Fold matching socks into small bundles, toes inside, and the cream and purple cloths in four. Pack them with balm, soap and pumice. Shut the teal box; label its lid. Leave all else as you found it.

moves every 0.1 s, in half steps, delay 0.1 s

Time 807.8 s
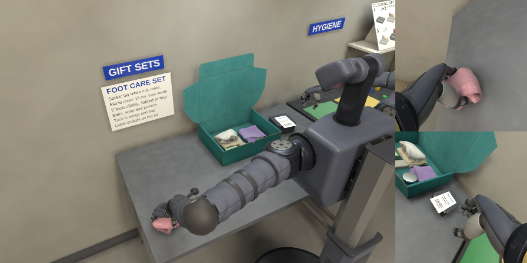C535 R647699586500600500430500571040t515519624i521574625m504574625r488575622l472577609e722635516 L457746438501600498574498432037t515478624i521426625m504426625r487428622l472426610e492644365

Lt501487497i500507499r500503500l500503500
Lt500498500i500503500r500503500l500503500
L500500500t500503502i500500501r500504500l500504500
L500502500t500504502m500501501
Lt500503501l500502500
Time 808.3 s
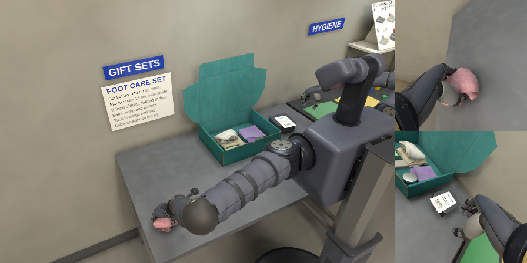C535 R647699586500600500430500571040t515519624i521574625m504574625r488575622l472577609e722635516 L457746438501600498574498432022t516468623i521432625m504430624r487433622l472431610e492644365

Lr500502500l500502500
L500502500m500501500r500503500l500502500
Lt500501500
hold
Lt500501500i500499500
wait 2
L500492500t500501501
L500482500
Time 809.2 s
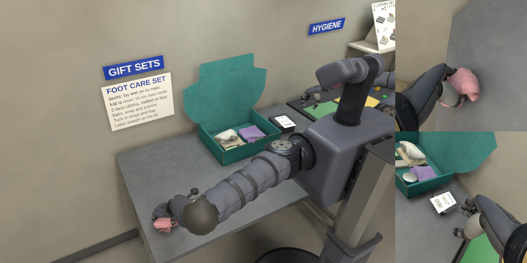C535 R647699586500600500430500571040t515519624i521574625m504574625r488575622l472577609e722635516 L457746438501600498574498432025t515472623i521432625m504431625r487437622l472434610e492644365

L500472500
L503464499
L502456501l500501500
L501454503501500498500
L505458504501502498500
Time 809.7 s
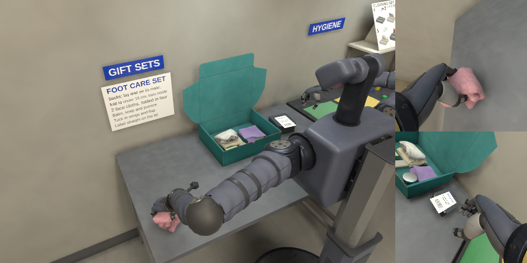C535 R647699586500600500430500571040t515519624i521574625m504574625r488575622l472577609e722635516 L457738438501600498574498432027t515473624i521431625m504431625r487437622l472434610e495640362

L505460507500504500500
L507462512500506500500
L510462516500506500500
L514464522500506500500
L515466528500506500500
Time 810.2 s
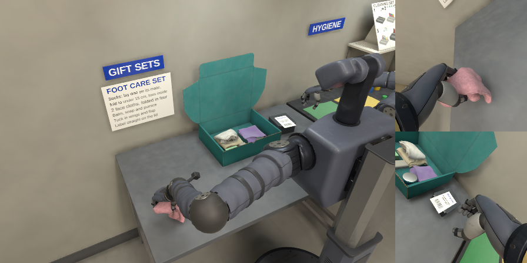C535 R647699586500600500430500571040t515519624i521574625m504574625r488575622l472577609e722635516 L459725441501600499571498429027t515473624i521431625m504431625r487437622l472435610e498635360

L517466533500506500500
L520468536501506498500
L523470540501506498500
L524472543500506500500e488516512
L524476543500506500500
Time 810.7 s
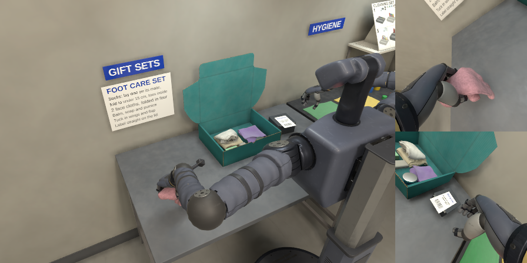C535 R647699586500600500430500571040t515519624i521574625m504574625r488575622l472577609e722635516 L464717450502600499567498426027t515473624i521431625m504431625r487437622l472435610e496634361

L521482539500504500500
L516488530500502500500
L512492521500502500500
L506494510
hold
